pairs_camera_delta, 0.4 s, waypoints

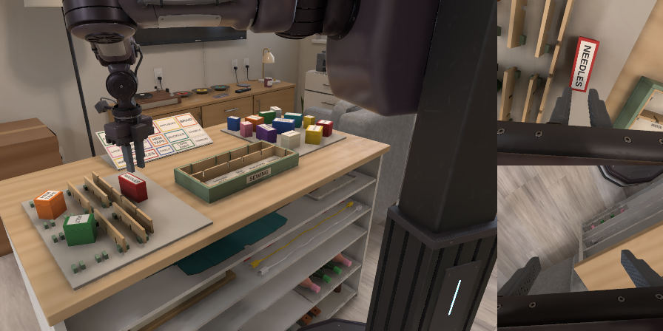R 553 -185 1132, 0 91 41, -95 13 -28, 110. L -290 -1 872, 1 91 41, 54 -35 76, 22. Base. Camera 467, 0 -91 -41

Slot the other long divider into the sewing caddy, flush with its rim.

R: position x=+0 y=+0 z=+1 | L: position x=-44 y=+33 z=-19 rotation rx=-0.2 ry=+12.9 rz=+6.1 | base forward=+0 left=+0 turn_left=+0.0
